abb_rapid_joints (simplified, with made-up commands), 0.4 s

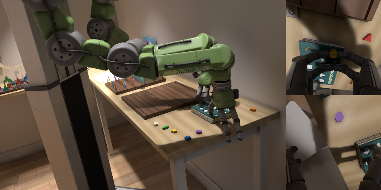R joints -23 8 47 33 150 106 57, 526 3 0, -1 5 -100, -38 92 5, 126, tips 19 -94 133, 18 95 133, -18 94 134, -18 -94 134. L joints 2 -22 59 58 40 -113 -93, 468 197 5, 6 -5 -100, 63 78 0, 14, tips 18 15 130, 18 -15 130, -18 -6 127, -18 6 128. Torso joints 724. Base. Camera 593 -839 454, -36 87 -34, 93 33 -16
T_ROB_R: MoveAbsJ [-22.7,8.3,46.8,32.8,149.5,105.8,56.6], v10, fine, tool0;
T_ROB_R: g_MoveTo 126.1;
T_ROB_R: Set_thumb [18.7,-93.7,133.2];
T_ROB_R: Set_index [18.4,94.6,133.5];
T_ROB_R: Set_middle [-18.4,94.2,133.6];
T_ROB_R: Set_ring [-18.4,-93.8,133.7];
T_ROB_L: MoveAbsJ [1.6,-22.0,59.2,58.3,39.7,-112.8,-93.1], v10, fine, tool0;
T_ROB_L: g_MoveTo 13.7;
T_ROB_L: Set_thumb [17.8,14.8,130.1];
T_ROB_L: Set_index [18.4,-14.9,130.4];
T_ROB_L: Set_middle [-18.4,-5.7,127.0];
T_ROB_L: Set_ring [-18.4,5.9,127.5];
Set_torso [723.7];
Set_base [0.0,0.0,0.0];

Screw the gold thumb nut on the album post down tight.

T_ROB_R: MoveAbsJ [-24.1,8.8,45.6,32.1,147.1,104.8,58.8], v20, fine, tool0;
T_ROB_R: Set_thumb [18.7,-93.6,133.2];
T_ROB_R: Set_index [18.4,84.7,139.3];
T_ROB_R: Set_middle [-18.4,84.7,139.3];
T_ROB_R: Set_ring [-18.4,-94.1,133.5];
T_ROB_L: MoveAbsJ [1.6,-21.4,57.6,59.7,41.6,-114.5,-110.7], v20, fine, tool0;
T_ROB_L: g_MoveTo 0.0;
T_ROB_L: Set_thumb [18.8,4.8,125.1];
T_ROB_L: Set_index [19.4,1.1,121.4];
T_ROB_L: Set_middle [-18.4,1.3,123.0];
T_ROB_L: Set_ring [-18.4,-2.1,122.4];
